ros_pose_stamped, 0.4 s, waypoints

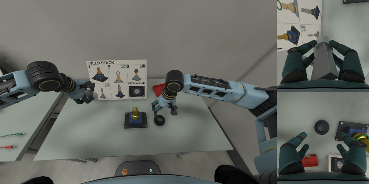R 389 -154 143, 0 0 -100, -12 99 0, 80, tips 19 -48 131, 19 48 131, -19 48 131, -19 -48 131. L 451 241 233, 44 -6 -90, -90 -5 -43, 29, tips 19 23 131, 19 -22 131, -19 -22 131, -19 23 131. Base. Camera 131 -3 605, 66 -3 -75, -5 -100 0
right_pose: {position: {x: 0.3892, y: -0.1538, z: 0.1430}, orientation: {x: 0.060, y: -0.998, z: -0.001, w: 0.002}}
right_gripper: {position: 0.0803}
right_thumb: {thumb_x: 0.0190, thumb_y: -0.0483, thumb_z: 0.1308}
right_index: {index_x: 0.0186, index_y: 0.0482, index_z: 0.1311}
right_middle: {middle_x: -0.0186, middle_y: 0.0476, middle_z: 0.1310}
right_ring: {ring_x: -0.0186, ring_y: -0.0484, ring_z: 0.1309}
left_pose: {position: {x: 0.4511, y: 0.2406, z: 0.2335}, orientation: {x: -0.702, y: 0.675, z: -0.184, w: 0.131}}
left_gripper: {position: 0.0291}
left_thumb: {thumb_x: 0.0189, thumb_y: 0.0231, thumb_z: 0.1305}
left_index: {index_x: 0.0186, index_y: -0.0222, index_z: 0.1306}
left_middle: {middle_x: -0.0186, middle_y: -0.0219, middle_z: 0.1305}
left_ring: {ring_x: -0.0186, ring_y: 0.0231, ring_z: 0.1308}
base: {forward: 0.0000, left: 0.0000, turn_left: 0.000}

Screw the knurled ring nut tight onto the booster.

right_pose: {position: {x: 0.3874, y: -0.1579, z: 0.0175}, orientation: {x: 0.102, y: -0.995, z: -0.001, w: -0.001}}
right_gripper: {position: 0.0805}
right_index: {index_x: 0.0186, index_y: 0.0488, index_z: 0.1313}
right_middle: {middle_x: -0.0186, middle_y: 0.0471, middle_z: 0.1314}
right_ring: {ring_x: -0.0186, ring_y: -0.0484, ring_z: 0.1308}
left_pose: {position: {x: 0.4508, y: 0.2407, z: 0.2346}, orientation: {x: -0.702, y: 0.675, z: -0.184, w: 0.132}}
left_gripper: {position: 0.0142}
left_thumb: {thumb_x: 0.0174, thumb_y: -0.0032, thumb_z: 0.1202}
left_index: {index_x: 0.0196, index_y: 0.0179, index_z: 0.1066}
left_middle: {middle_x: -0.0176, middle_y: 0.0161, middle_z: 0.1095}
left_ring: {ring_x: -0.0176, ring_y: -0.0179, ring_z: 0.1058}
